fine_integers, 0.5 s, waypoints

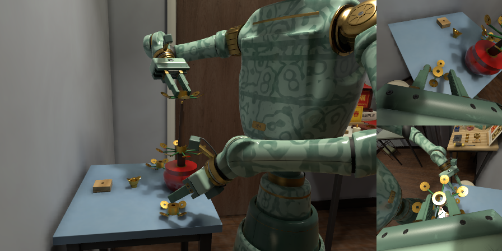R 390 -74 300, -7 76 -65, 100 9 0, 30. L 466 75 60, 39 -67 -64, -87 -50 -1, 45. Base. Camera 744 632 383, -46 -86 -23, -88 47 2
38967,-7399,29983,-16205,-17635,-7488,2986,46568,7466,6038,21751,-12641,10292,4527,0,0,0

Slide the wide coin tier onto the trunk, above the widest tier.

38934,-7391,23443,-16208,-17620,-7480,2570,46568,7460,6037,21750,-12641,10293,4527,-14,11,0
